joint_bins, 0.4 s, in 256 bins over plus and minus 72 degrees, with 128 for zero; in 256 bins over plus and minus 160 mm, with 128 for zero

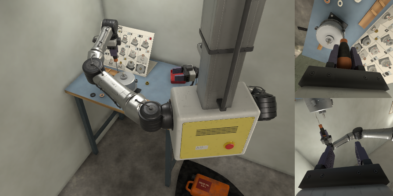R joints 47 27 -56 111 110 -33 -48, 452 63 1008, -3 100 0, -100 -3 0, 56. L joints 98 46 -86 64 91 -102 -79, 633 406 1068, 0 0 -100, 99 -13 0, 29. Torso joints 272. Base. Camera -668 272 1922, 72 -3 -69, -8 -100 -4

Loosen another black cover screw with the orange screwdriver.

128 128 128 128 128 128 128 151 129 129 127 130 129 128 218 62 127 128 128 128
